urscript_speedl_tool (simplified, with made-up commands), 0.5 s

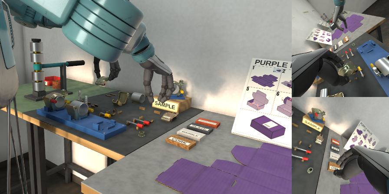R 42 189 714, 0 100 0, 89 0 46, 17, tips 15 31 124, 21 63 126, 4 63 125. L -151 174 953, -2 100 1, -92 -3 38, 40, tips 15 -19 124, 24 -74 126, 6 -74 125. Base. Camera 335, 1 25 97, 100 -6 0

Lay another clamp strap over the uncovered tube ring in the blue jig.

right: speedl(in_tool([0.000, 0.000, 0.000, 0.00, 0.00, 0.00]), a=5)
right: rq_move(210)
right: set_thumb([0.000, 0.000, 0.000])
right: set_index([0.000, 0.000, 0.000])
right: set_middle([0.000, 0.000, 0.000])
left: speedl(in_tool([0.001, -0.001, 0.001, 0.00, 0.00, 0.00]), a=5)
left: rq_move(189)
left: set_thumb([-0.002, 0.000, 0.000])
left: set_index([0.000, 0.000, 0.000])
left: set_middle([0.000, 0.000, 0.000])
set_base([-0.058, 0.018, 0.264])
